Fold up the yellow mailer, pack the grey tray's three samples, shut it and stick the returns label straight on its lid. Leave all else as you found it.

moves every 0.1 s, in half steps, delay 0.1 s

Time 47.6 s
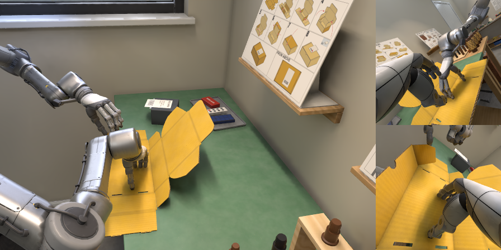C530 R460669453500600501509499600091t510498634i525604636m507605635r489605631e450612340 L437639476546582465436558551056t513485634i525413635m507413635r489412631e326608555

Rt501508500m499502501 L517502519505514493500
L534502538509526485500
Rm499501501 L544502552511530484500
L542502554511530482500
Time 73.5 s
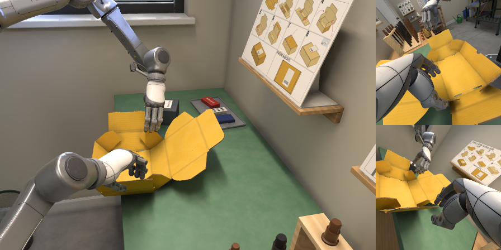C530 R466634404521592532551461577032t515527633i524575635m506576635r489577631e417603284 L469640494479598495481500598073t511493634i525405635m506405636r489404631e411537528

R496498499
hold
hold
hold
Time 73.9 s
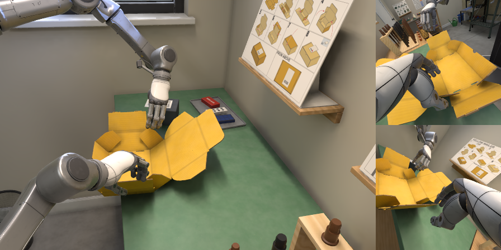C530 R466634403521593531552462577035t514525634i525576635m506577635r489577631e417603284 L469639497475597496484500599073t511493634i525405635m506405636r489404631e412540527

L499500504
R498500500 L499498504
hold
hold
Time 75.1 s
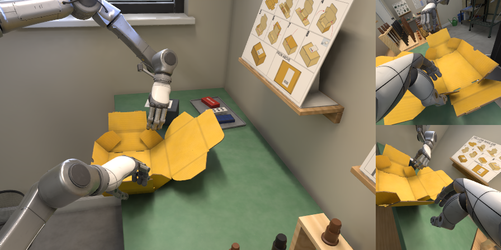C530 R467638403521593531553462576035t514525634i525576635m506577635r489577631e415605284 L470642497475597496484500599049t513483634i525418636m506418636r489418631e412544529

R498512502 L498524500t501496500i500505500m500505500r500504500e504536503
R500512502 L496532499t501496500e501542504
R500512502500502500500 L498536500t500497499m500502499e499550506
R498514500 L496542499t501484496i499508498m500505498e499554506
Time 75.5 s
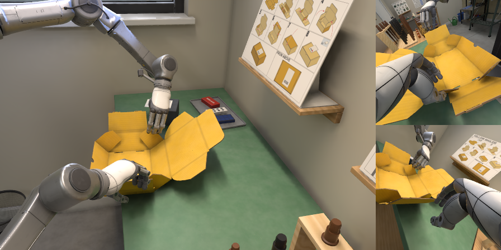C530 R467641403521593531553462576035t514525634i525576635m506577635r489577631e414608285 L470648497475597496484500599033t514475634i525426636m506426636r489425631e412550530

R498510500e499508504 L498538502t500498500i500501500m500500499e500552502
R498506500e501502504 L498522500t500494499i500504499m500502500
L496508499t499506502i501496501m500498501
hold
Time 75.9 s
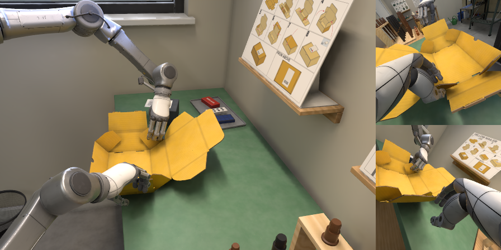C530 R467643403522593531554462575035t514525634i525576635m506577635r489577631e413609285 L470656497475597496484500599021t516467633i525430635m506428635r489426631e411559531

Lt499505501
Li500499500m500499500
hold
R498496500
L496496499
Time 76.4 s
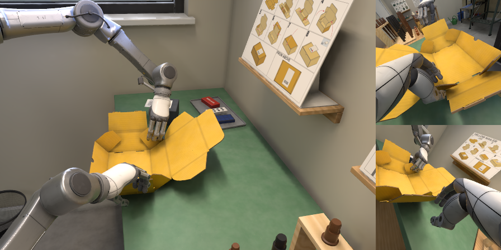C530 R467643403522593531554462575035t514525634i525576635m506577635r489577631e413610285 L470655497475597496484500599029t515472634i525427635m506426635r489426631e411559531

hold
hold
hold
Lt501496500i500503500m500503500r500503500
L498498498t501495500i500505500m500505500r500505500e502516500
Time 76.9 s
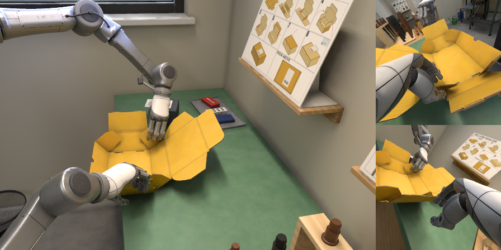C530 R467643403522593531554462575035t514525634i525576635m506577635r489577631e413609285 L470655497475597496484500599029t515472634i525427635m506427635r489426631e411559532

Lt501495500i500505500e500518502
L496498497t501496500i500505500m500505500r500505500
L496498497t501496500i500505500m500505500r500505500
L497498495i500505500m500505500r500505500
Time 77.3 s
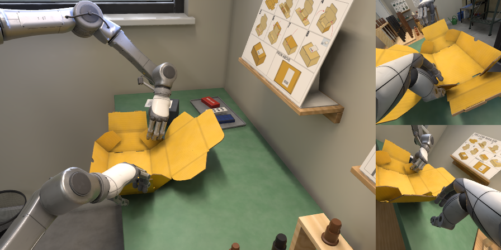C530 R467643403522593531554462575035t514525634i525576635m506577635r489577631e413609285 L470655496475597496484500599017t516466634i525433635m506433635r489432631e411560532

Lt501496500i500505500m500505500r500505500
L499498496t501496500i500505500m500505500r500505500
L499498496t501496500i500505500m500505500r500505500
Lt501496500i500506500m500505500r500505500
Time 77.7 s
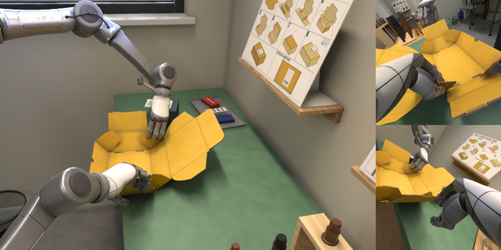C530 R467643403522593531554462575035t514525634i525576635m506577635r489577631e413609285 L470655495475597496484500599006t517462634i525439636m506439635r489439631e411560532

L496498497t501496500i500505500m500505500r500505500
L499498496t500497499i499502499m500500499r500501500
L499498496t501491497i499503498m500501499r500502499
L496500497500500498500t501486495i498505497m500502498r500503499
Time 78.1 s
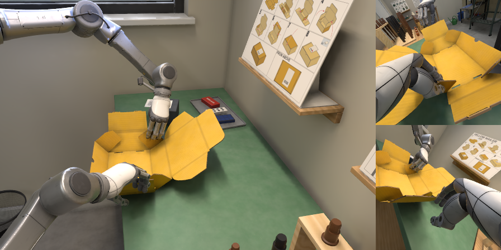C530 R467643403522593531554462575035t514525634i525576635m506577635r489577631e413609285 L470655495475597496484500599001t517460634i525444635m506442635r489442632e411560532

L486500498502500486500t501487495m500503498r500503499
L476500496505500472500t501487496i499508497m500505498
L468500497504500464500t501488496i499508497
L468502497504500464500t500488496
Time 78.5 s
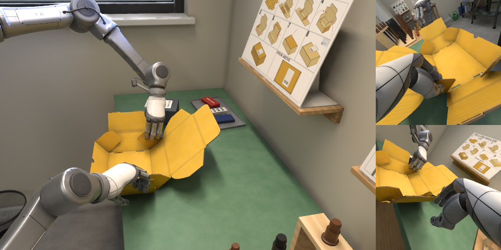C530 R467643403522593531554462575035t514525634i525576635m506577635r489577631e413609285 L468655494488599498484500599000t517458634i525443635m507443635r489443631e407557536

R498498502 L470506497506500465500t501488496m499503499
L472508497506500465500t500488496
L472510497504500464500t500488496
L472510497504500464500t500488495
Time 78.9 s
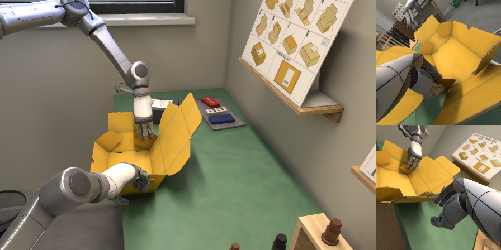C530 R466643403522593531554462575035t514525634i525576635m506577635r489577631e413609285 L463656493514599503484500599000t517458634i525444635m506443635r489443631e395554547

L472512497504500464500t500488495
R497500504498498500500 L474514498506500465500t500488495i499507497
R495510528493488503500 L474516498506500465500t500488496
R495520552487476504500 L474518496504500464500t500487496i499506498
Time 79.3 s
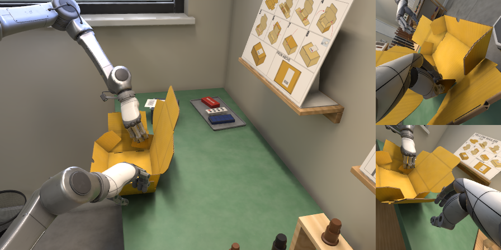C530 R466643404521593530553463576035t514525634i524576635m506577635r489577631e413609285 L459658492539592507484500599000t517458633i525444635m506443635r489443631e383559555

R497510552490468498500 L476520496504500464500t500487496
R498494536496466489500 L478518498506500466500t500487496
R498486524498464486500 L484510499504500476500t500488496
R498486522500464486500 L492504499t500488495
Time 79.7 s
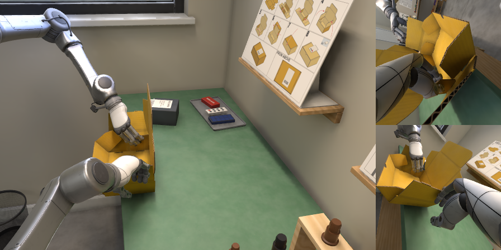C530 R466645413518594529533467588035t514525634i524576635m506577635r489577631e425604291 L456661492559580510484500599000t517458634i525444635m506443635r489443631e370573560

R500488524500464486500 Lt500487495
R502492527498464486500 Lt500488496r500502499
R501492531496464485500 Lt499488496
R501494531496466485500 Lt499488496
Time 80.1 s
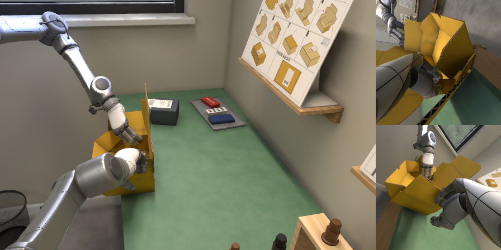C530 R466643419520592533505466594035t514525634i524576635m506576635r489577631e435594294 L456661492561578510484500599000t517458634i525444635m506443635r489443631e367576561

R500496535495468483500 Lt499488496
R500498538493472483500 Lt499488496
R498500548493480481500 Lt499488496
R495506556494490477500 Lt499488496
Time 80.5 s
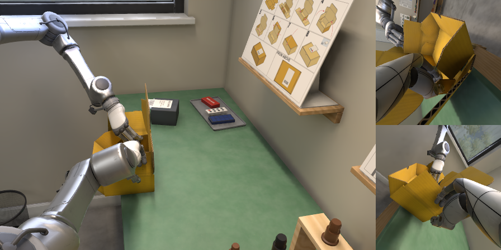C530 R467643425524591534483470594035t514525634i524576635m506576635r489577631e445584302 L456661492561578510484500599000t517458634i525444635m506443635r489443631e367576561

R491518555496496473500 Lt499488496
R488528547500500474500m500502500 Lt499488496
R491522529501500482500i501503501 Lt499488496i498507497
R496512511i501506502 Lt499488496
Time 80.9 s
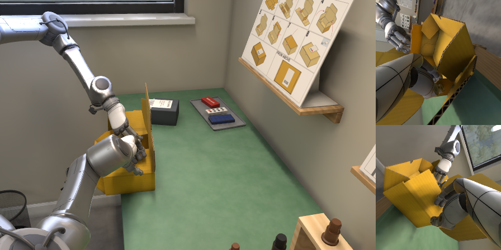C530 R466646437539586533473477593033t514525634i524571634m506577635r489577631e447595311 L456661492561578510484500599000t517459634i525444635m506444635r489444631e367576561

Ri501508502 Lt499488496
Ri501510502 Lt499488496
Ri501511502 Lt499491497i499505498m500501499
Ri502512502 Lt500497499i500502499
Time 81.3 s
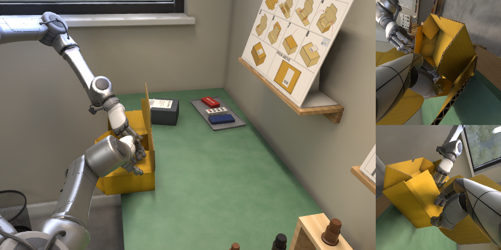C530 R466647438540585533472477593033t514525634i524572634m506577635r489577631e447598312 L456661492561578510484500599000t517458634i525443635m506444635r489445630e367577561

Ri502511502 Lt500501500i500499500m500499500
Ri502510502 Lr500499500
Lt500501500i500499500m500499500r500498500
Ri501506501 Li500499500m500498500
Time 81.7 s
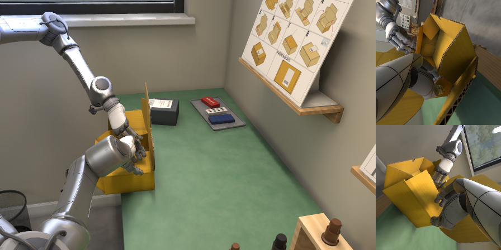C530 R466647438540585533472477593037t514525634i525579636m506577635r489577631e447598312 L456661492561578510484500599001t517460634i525442635m506443635r489445630e367577561

Ri500504500 Lt500502500i500497500m500496500r500496500
Ri500502500 Lt499507500i500492500m500491501r500491500
Ri500501500 Lt498512500i500489500m500488501r500487501
Ri500499500 Lt498511500i500488500m500488500r500489501
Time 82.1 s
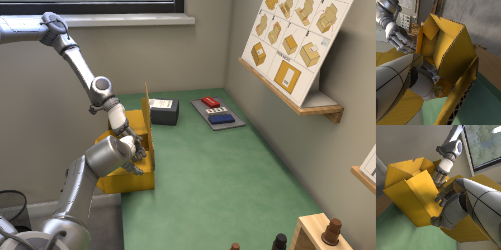C530 R466647438540585533472477593038t514525634i525581636m506577635r489577631e447599312 L456661492561578510484500599013t516465634i525436635m506436635r489437630e367577561

Lr500492501
Ri500498499 Lt500502500
Ri500497499
Lt500499500r500499500
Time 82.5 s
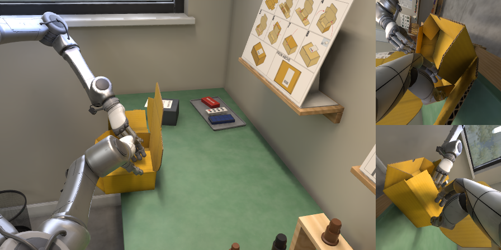C530 R466647438540585533472477593038t514525634i525580636m506577635r489577631e447599312 L456661492561578510484501599031t514474634i525426635m506427635r489427632e367577561

Ri500497500
Ri500497500
Ri500497500
Ri500497500
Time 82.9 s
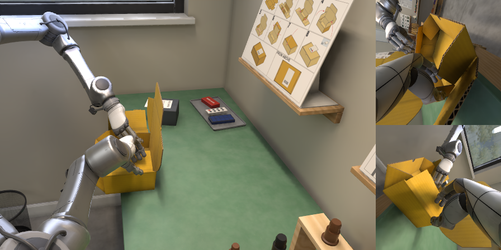C530 R466647438540585533472477593036t514525634i525578635m506577635r489577631e447599312 L456661492561578510484501599031t515474634i525426635m506426635r489426632e367577561

L494494499
L472466495
L446436493500500502500
L428426494498500510500
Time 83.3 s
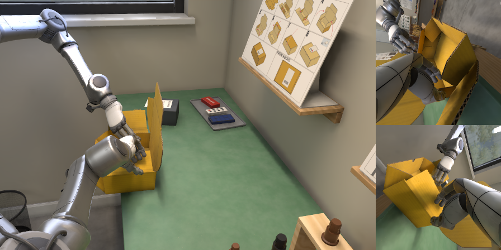C530 R466647438540585533472477593035t514525634i525576635m506577635r489577631e447599312 L452657492561578510484500599031t515474634i525426635m506426635r489426632e365574561

Ri501500500 L417434496497498516500
L417444500497498520500t500499500
L420454503496498522500
L445482503497498518500t500499500
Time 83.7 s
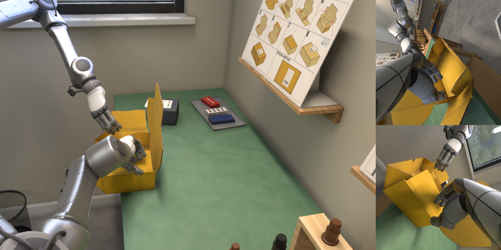C530 R466647438541585533472477593035t514525634i525576635m506577635r489577631e447599312 L435644491552585509483501598030t515473634i525426635m506426635r489426632e359554564

Ri500501500 L475512504498498512500
L498538502
L508548501
L508550501
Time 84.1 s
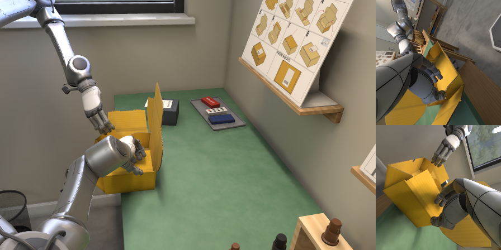C530 R466647438540585533472477593035t514525634i525575635m506577635r489577631e447599312 L430648492546588508482501598030t515472634i525426635m506426635r489426632e357550564

Ri500502501 L508544501
L504528501
L500510498
hold
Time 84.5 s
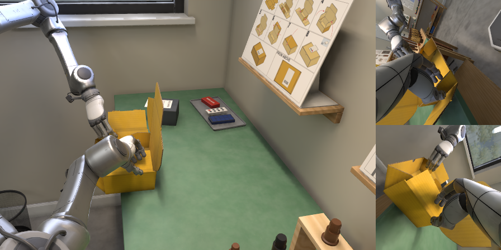C530 R466647438540585533472477593035t514525634i525575635m506577635r489577631e447599312 L432656493546588508482501598030t515472634i525426635m506426635r489426632e359559564

Ri501503500
Lt500499500i500501500m500501500r500502500
L500498498t501496500i500504500m500504500r500506500
L501498496t501496500i500504500
Lt501496500i500505500m500504500r500506500
